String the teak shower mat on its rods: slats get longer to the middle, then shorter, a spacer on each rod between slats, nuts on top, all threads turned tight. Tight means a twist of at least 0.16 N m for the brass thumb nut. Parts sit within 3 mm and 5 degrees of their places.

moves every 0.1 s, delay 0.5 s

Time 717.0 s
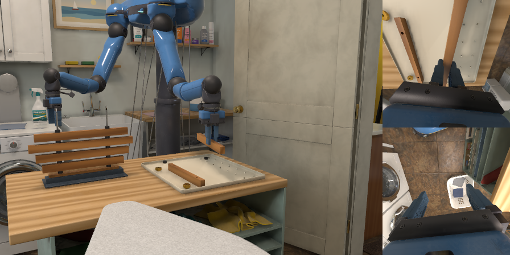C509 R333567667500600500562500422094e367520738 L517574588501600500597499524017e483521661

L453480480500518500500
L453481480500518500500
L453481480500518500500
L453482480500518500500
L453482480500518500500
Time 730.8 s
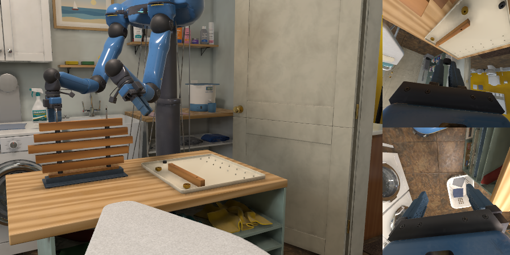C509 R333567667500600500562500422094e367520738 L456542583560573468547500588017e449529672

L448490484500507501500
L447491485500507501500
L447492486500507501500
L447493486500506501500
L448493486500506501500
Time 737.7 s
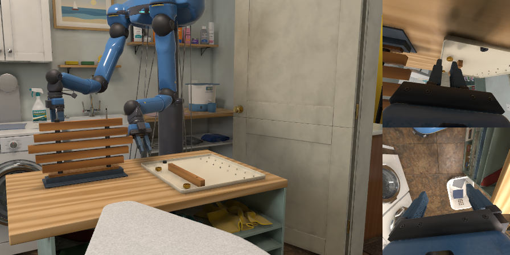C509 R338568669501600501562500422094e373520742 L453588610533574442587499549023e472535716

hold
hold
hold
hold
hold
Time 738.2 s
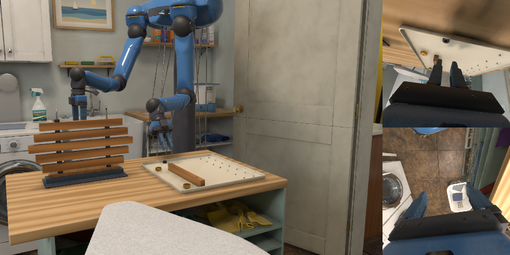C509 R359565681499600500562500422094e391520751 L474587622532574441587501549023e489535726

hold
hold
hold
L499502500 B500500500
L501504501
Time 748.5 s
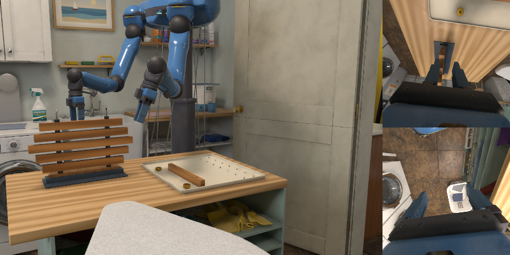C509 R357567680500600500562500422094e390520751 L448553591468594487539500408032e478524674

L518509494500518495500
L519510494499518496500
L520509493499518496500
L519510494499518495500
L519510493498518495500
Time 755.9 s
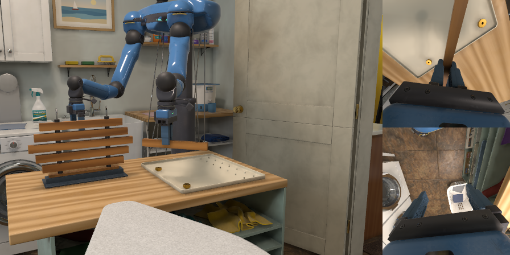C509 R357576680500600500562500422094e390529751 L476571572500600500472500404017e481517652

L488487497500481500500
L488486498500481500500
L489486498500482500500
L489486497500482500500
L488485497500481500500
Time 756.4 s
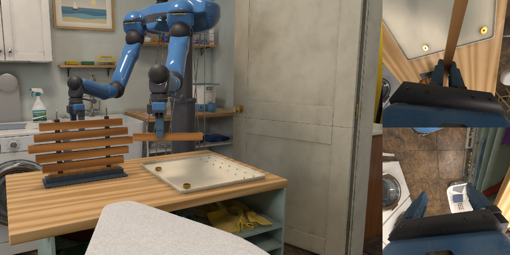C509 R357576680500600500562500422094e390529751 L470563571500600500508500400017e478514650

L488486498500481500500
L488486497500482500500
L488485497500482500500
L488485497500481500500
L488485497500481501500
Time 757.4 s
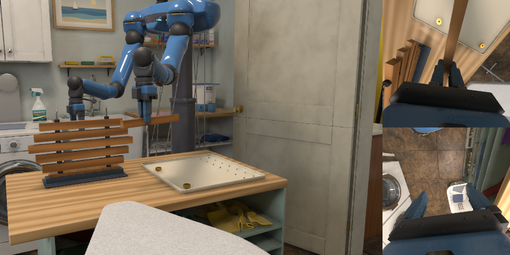C509 R356576680500600500562500422094e390529751 L456548567500600500572500431017e471506645

L488485497500482500500
L488485497500481500500
L489486498500481500500
L489487498500482500500
L488488498500482500500
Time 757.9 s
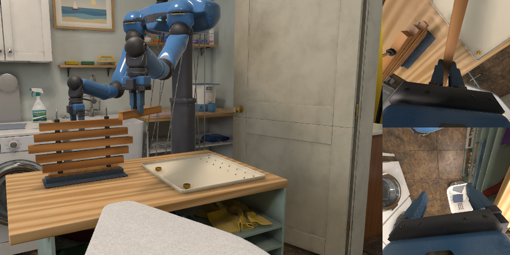C509 R356576680500600500562500422094e390529751 L450540566500600500592500461017e468501642

L488489499500481500500
L488490500500481500500
L488491500500482501500
L488492501500482501500
L488492501500481500500
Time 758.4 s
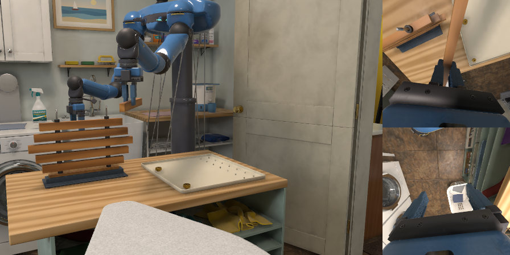C509 R357576680500600500562500422094e390529751 L443533564500600500600500495017e464494639

L489493501500481500500
L489494501500482500500
L488495502500482500500
L488495503500481500500
L488496503500481500500
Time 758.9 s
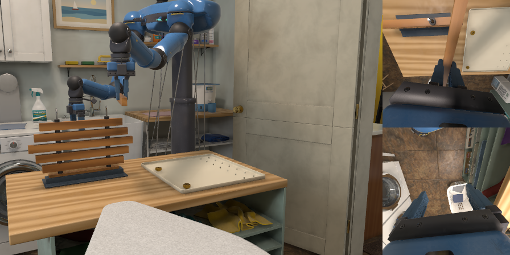C509 R356576680500600500562500422094e390529751 L436528564500600500595500531017e460489638

L489497503500482500500
L489497503500482500500
L488498503500481501500
L488498504500481501500
L489499504500482500500
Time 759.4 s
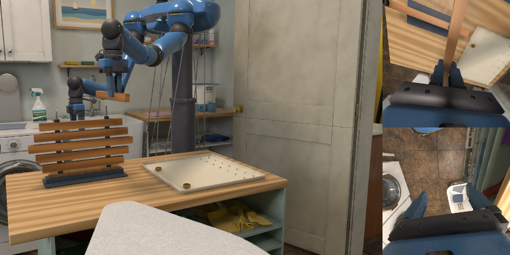C509 R356576680500600500562500422094e390529751 L430525564500600500578500563017e456486638

L488500504500482500500
L488500505500481500500
L489500505500481500500
L489501505500482500500
L488501505500482500500
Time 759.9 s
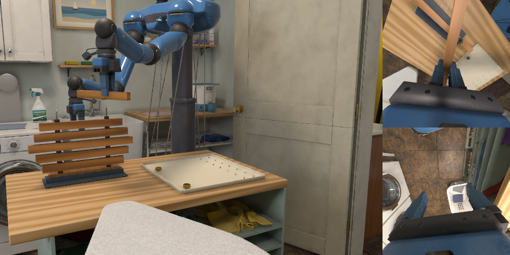C509 R356576680500600500562500422094e390529751 L423525566500600500550500586017e453484638

L489501505500481500500
L489501505500481500500
L488501505500482501500
L488501505499482501500
L489502505500481500500
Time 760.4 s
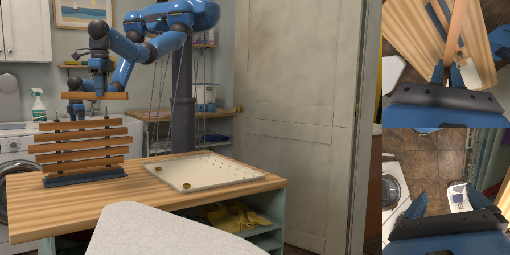C509 R356576680500600500562500422094e390529751 L417525568500600500517500599017e450483639

L489502505500481500500
L489502505500482500500
L490503504500484500500
L493503503500488500500
L495504502500493500500
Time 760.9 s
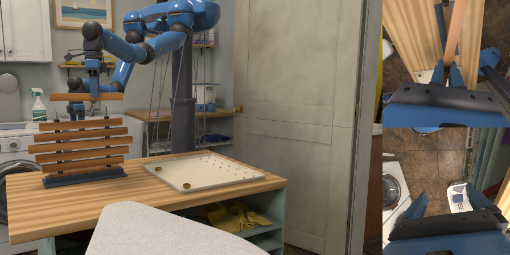C509 R356576680500600500562500422094e390529751 L410526571500600500481500598017e446483641

L498505501500497501500
L500504501
hold
L500500500
hold
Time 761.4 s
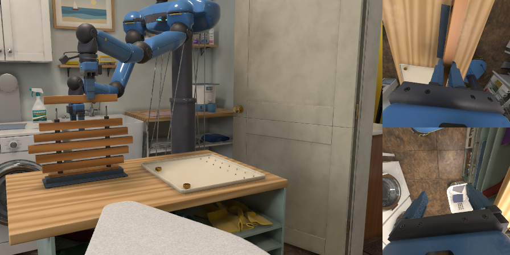C509 R356576680500600500562500422094e390529751 L405529573500600500453500588017e443482642

hold
L500503501499500500500
L500506501499499501500
L500507501
L500506500
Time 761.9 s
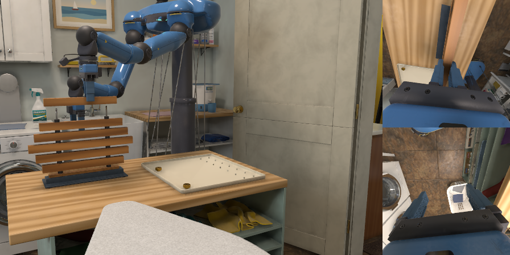C509 R357576680500600500562500422094e390529751 L405530573500600500452500588017e443483642

L500504500
hold
hold
L500508500
L500517500
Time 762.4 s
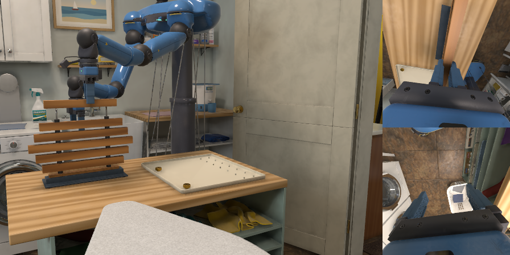C509 R356576680500600500562500422094e390529751 L405533573499600499451500587017e444485643

L500519500
L500517500500500499515
L500510500
hold
L500499501
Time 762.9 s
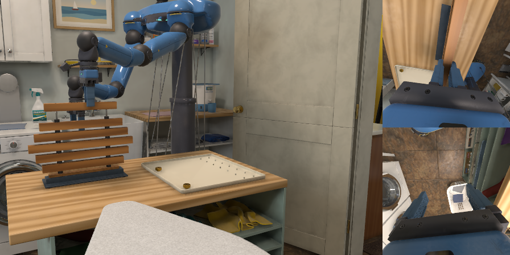C509 R357575680500600500562500422094e390529751 L405536573499600499451500587017e444485643

hold
hold
hold
L500491500
L501482499500501500500
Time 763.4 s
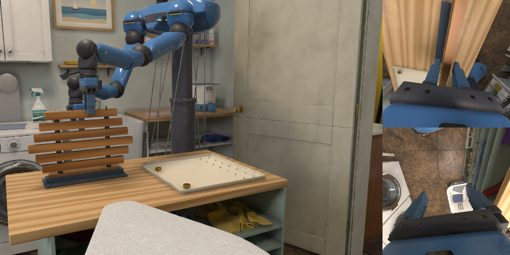C509 R356576680500600500562500422094e390529751 L405542573500600500451500587032e444485643

L506483495499503501500
L513489491499504502506
L522496484499507503500
L529501479499510503500
L533508483499512503500
L535513491499514503500
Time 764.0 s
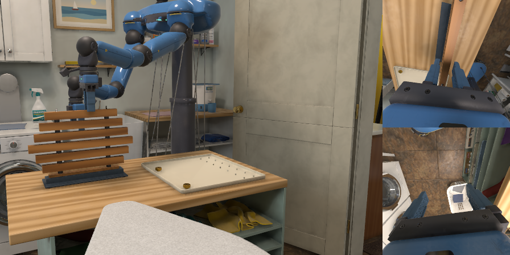C509 R356576680500600500562500422094e390529751 L405538573500600499452500588032e444485643

L538520501499516503500
L541525509499517503500
L541529516499517503500
L539530520500517502500
L537532522501517500500
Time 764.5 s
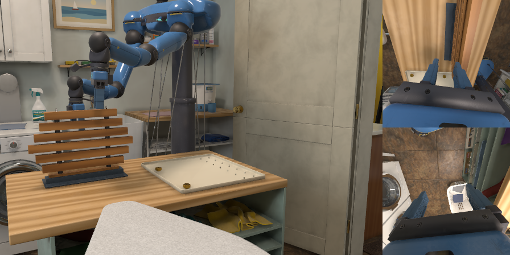C509 R357575680500600500562500422094e390529751 L417537565494600498466500594038e452486639

L536534523500517499500
L533536524500517499500
L531538525500517497500
L529539525499517496500
L525540526499517495500
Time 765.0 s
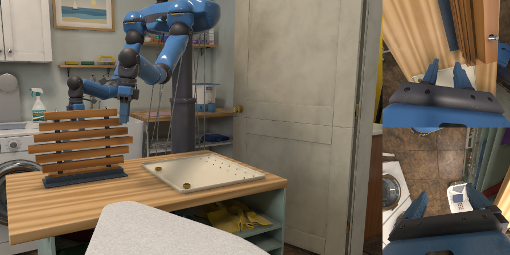C509 R357575680500600500562500422094e390529751 L439551570488599499498501600038e466507647

L523540524498516495500
L519538521498515495500
L513531515498510496500
L508523508499505498500
L504515504500502499500
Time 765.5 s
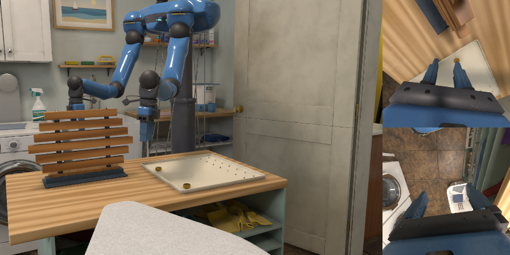C509 R356576680500600500562500422094e390529751 L457572584492600502530501595038e475524661

L501508501
hold
hold
hold
L500510500
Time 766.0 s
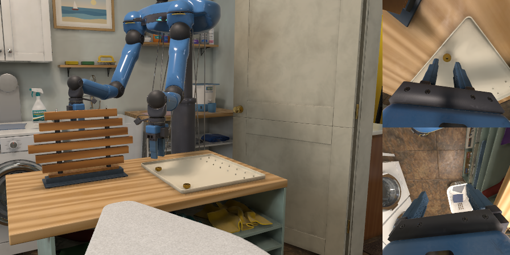C509 R357575680500600500562500422094e390529751 L466590593500600500551500586038e478532672

L500521500
L500523500
L500519499
L500510500
L500503501
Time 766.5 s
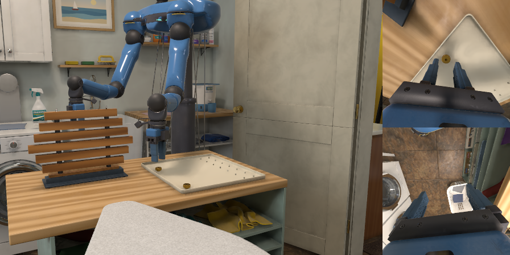C509 R357575680500600500562500422094e390529751 L466593593500600500551500586038e478532673

hold
L500499501500500500462
L500499500
hold
hold
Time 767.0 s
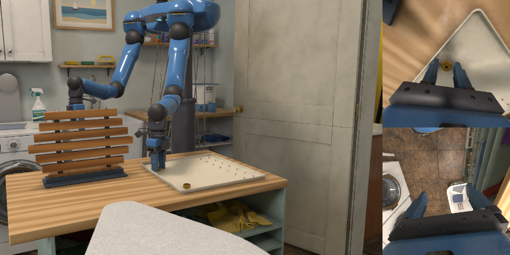C509 R357576680500600500562500422094e390529751 L466602593500600500551500586038e478531671

hold
hold
hold
hold
R500497501 L500498500
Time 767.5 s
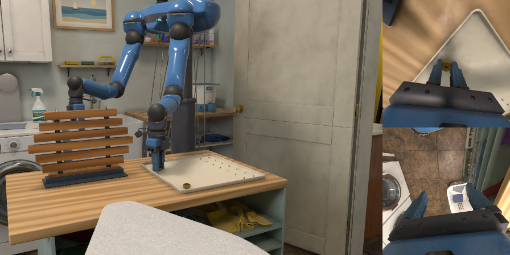C509 R357576680500600500562500422094e390529751 L466602593500600500551500586023e478532671

R500491501e500492500 L500491500e500492501
R500483500e500483500 L500483501e500483501
R500479500e500478500 L500478500e500479500
R501481501e500480500 L500480501e500480500
R501486501e500485500 L500486500e500485500
Le500493500
L500499500
hold
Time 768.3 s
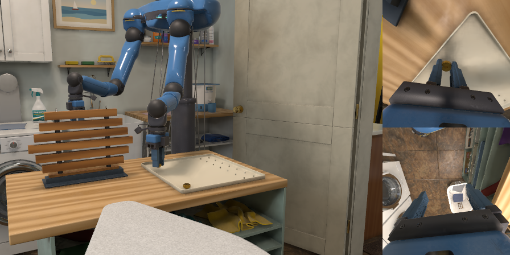C509 R356570680500600500562500422094e390525751 L466597593500600500551500586023e478528672

hold
hold
L498486499500501500500
L495473497500503500500
L489464493500505500500
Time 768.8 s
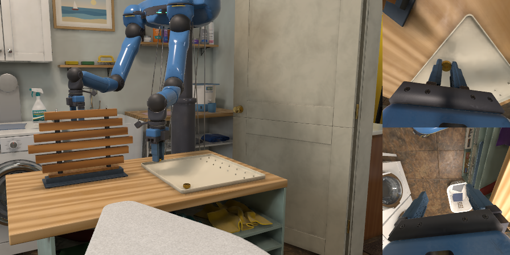C509 R357566680500600500562500422094e390519751 L466592593500600500551500586023e478522671

L484459489500507500500
L481456485499508499500
L480457483499509499500
R500500500 L479457482499510499500
L479457483500510499500
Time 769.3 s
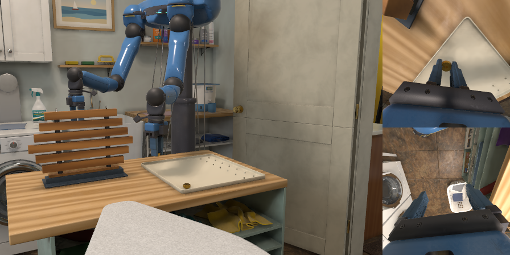C509 R357566680500600500562500422094e390519751 L464585592500600500554500584023e477522671

L477457484500511499500
L475458485499511499500
L471460487499512500500
L468462491500513500500
L463466496501513500500
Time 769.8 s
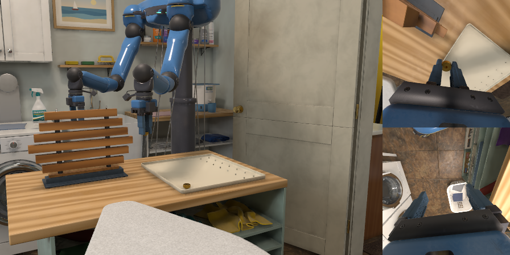C509 R357566680500600500562500422094e390519751 L453561583502600498567501574023e472515663

L460471500501514501500
L462476503502513501500
L466482504502511501500
L476491503501508501500
L487499502500505501500
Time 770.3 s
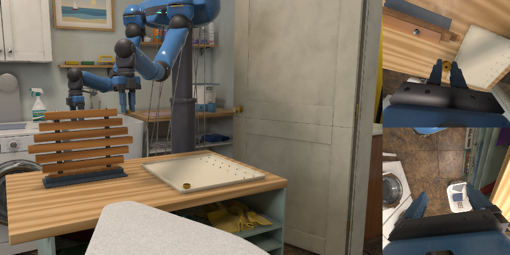C509 R357566680500600500562500422094e390519751 L438539576502600497582500557023e463503652

L495503501500502501500
L499504500
hold
hold
hold
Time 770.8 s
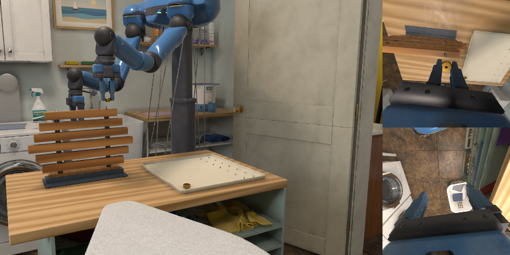C509 R356566680500600500562500422094e390519751 L420530578501600499592500539023e453493648

L499501503
L498502506
L497502507
L498503506
L499505504
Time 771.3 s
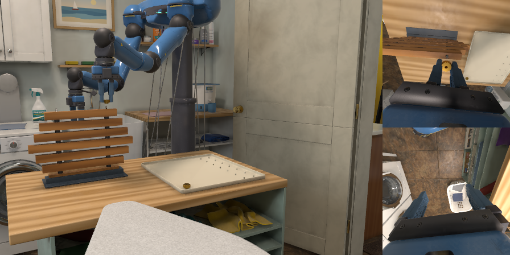C509 R357566680500600500562500422094e390519751 L419532578500600499592500538023e452493648

L499506502
L500506501
L500506500
L500504500
hold
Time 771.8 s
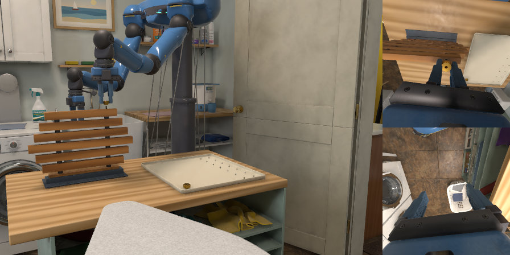C509 R357566680500600500562500422094e390519751 L418533580500600499593500538023e452495650

hold
hold
L500500500500524500500
L500500500500547500500
L500500500500554500500
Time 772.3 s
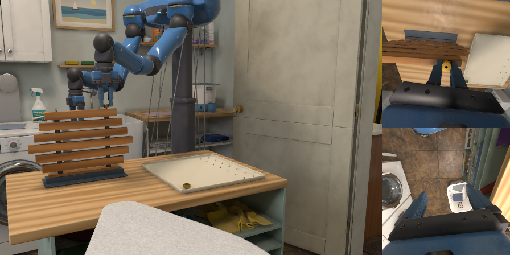C509 R357566680500600500562500422094e390519751 L418536581500600500592500538023e452496651

L500500500500554500500
L500500500500555500500
L500500500500555500500
L500500500500555500500
L500500500500554500500
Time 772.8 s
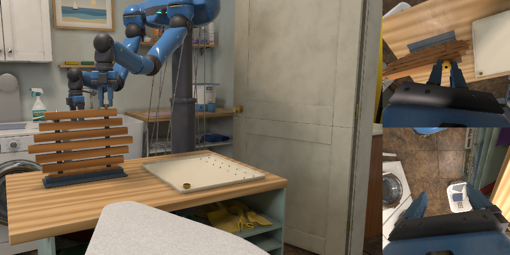C509 R357566680500600500562500422094e390519751 L418536581500600500600500494023e452496651

L500500500500555500500
L500500500500555500500
L500500500499555500500
L500500500499555500500
L500500500500555500500
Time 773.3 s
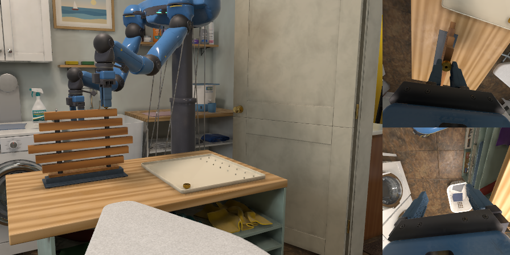C509 R357566680500600500562500422094e390519751 L418536581500600500545500411023e452496651

L500500500500554500500
L500499500499554500500
L500499500499555500500
L500499500499555500500
L500499500499551500500
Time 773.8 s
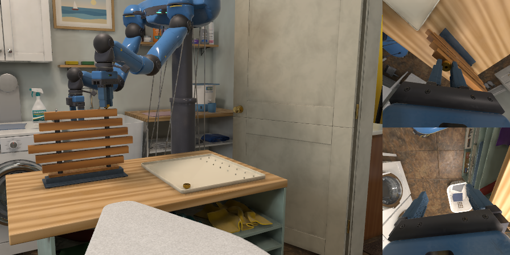C509 R357566680500600500562500422094e390519751 L418536581500600500445500417023e452496651

L500499500499532500500
hold
hold
L500499500500500500500
hold
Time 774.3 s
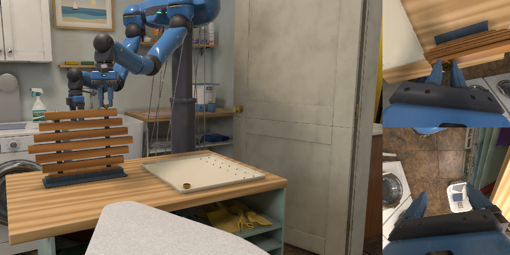C509 R357566680500600500562500422094e390519751 L418536581500600500400500505023e452496651

hold
L500499500500500500510
L500499500500500500509
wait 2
L500500501500496500500
L500501501500477500500
L500501501500457500500
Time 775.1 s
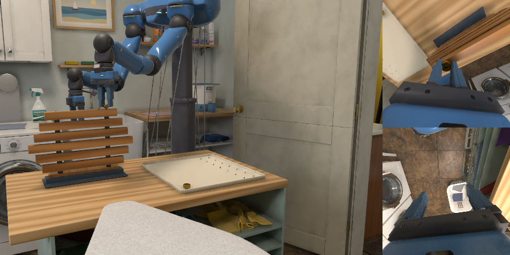C509 R357566680500600500562500422094e390519751 L418536580500600500403500523023e452496651

L500500500500447500500
L501499500500445500500
L501499500500445500500
L500500501500445500500
L500500501500445500500
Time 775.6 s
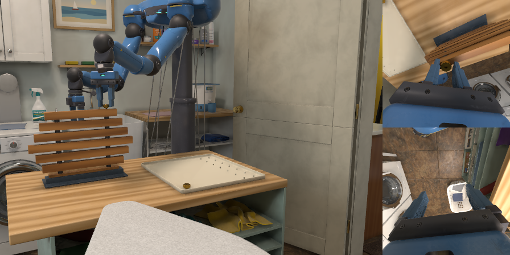C509 R357566680500600500562500422094e390519751 L418536580500600500400500499032e452496651

L500500500500446500500
L500499500500446500500
L500499500500445500500
L500499500500445501500
L500500500500445501500
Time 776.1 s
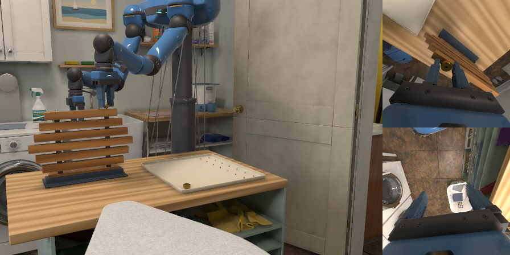C509 R357566680500600500562500422094e390519751 L418536581500600500450500413032e452496651

L501500500500445500500
L500500501500446500500
L500499501500446500500
L500499501500445500500
L500500500500445500500
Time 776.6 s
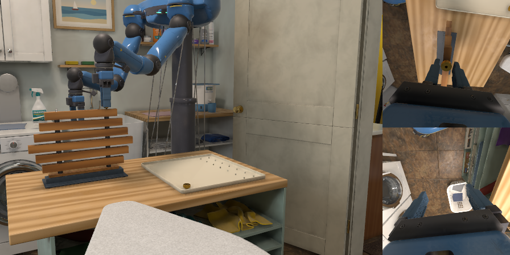C509 R357566680500600500562500422094e390519751 L418536580500600500550500413032e452496651

L500500500500445500500
L501499500500445500500
L500499500500445501500
L500500500500446501500
L500500500500446500500
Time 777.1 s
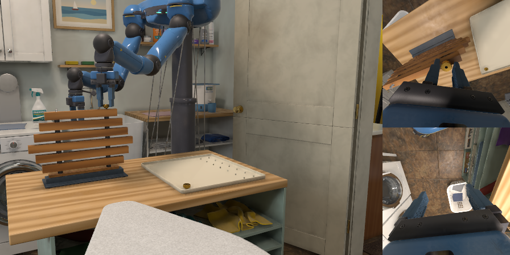C509 R357566680500600500562500422094e390519751 L418536581500600500600500500032e452496651

L500500501500445500500
L500499501500445500500
L500499500500445500500
L500499500500445500500
L500500500500445500500
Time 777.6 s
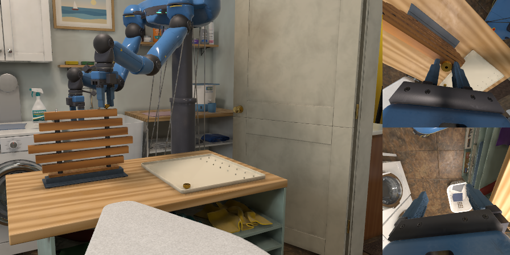C509 R357566680500600500562500422094e390519751 L418536580500600500551500586032e452496650

L501500500500450500500
L501499500499469500500
L500499501499489500500
hold
L500500500500500500468
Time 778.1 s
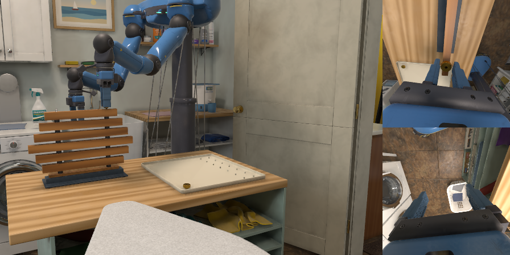C509 R357566680500600500562500422094e390519751 L418536580500600500450500587032e452496650

hold
hold
hold
L500500501500504500500
L500500501500524500500
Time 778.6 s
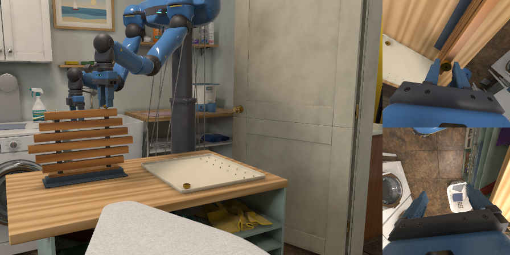C509 R357566680500600500562500422094e390519751 L418536581500600499421500562032e452496651

L500500501500544500500
L500500500500553500500
L501500500500554499500
L501500500500554499500
L500500500500555499500
